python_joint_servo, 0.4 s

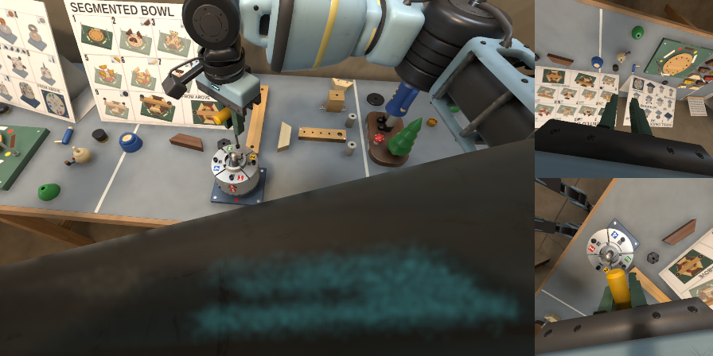R joints 99 18 -83 95 87 -97 131, 448 -38 182, -1 0 -100, 81 58 0, 18. L joints 147 77 -118 122 82 -72 25, 467 380 315, 58 -1 -82, 30 94 19, 21. Torso joints 494. Base. Head -15 60. Camera 109 -17 541, 48 -13 -87, -26 -97 0
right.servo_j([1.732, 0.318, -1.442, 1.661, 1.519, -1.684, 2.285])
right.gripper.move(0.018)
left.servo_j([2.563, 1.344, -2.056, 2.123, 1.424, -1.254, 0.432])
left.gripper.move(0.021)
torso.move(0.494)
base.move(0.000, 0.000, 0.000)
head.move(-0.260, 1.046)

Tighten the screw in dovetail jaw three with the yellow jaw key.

right.servo_j([1.740, 0.317, -1.453, 1.663, 1.522, -1.677, 1.410])
right.gripper.move(0.000)
